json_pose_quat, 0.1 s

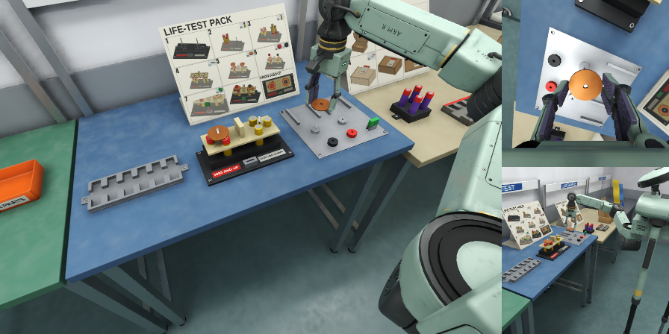R 734 -176 106, 0 0 -100, 93 36 0, 56. Base. Camera 236 232 517, 63 -22 -74, -39 -92 -5
{"arm": {"position": [0.734, -0.176, 0.106], "rotation": [0.002, -0.566, -0.824, 0.001], "gripper": 0.056}, "base": [0.000, 0.000, 0.000]}

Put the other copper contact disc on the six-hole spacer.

{"arm": {"position": [0.737, -0.131, 0.130], "rotation": [0.001, -0.520, -0.854, 0.001], "gripper": 0.049}}
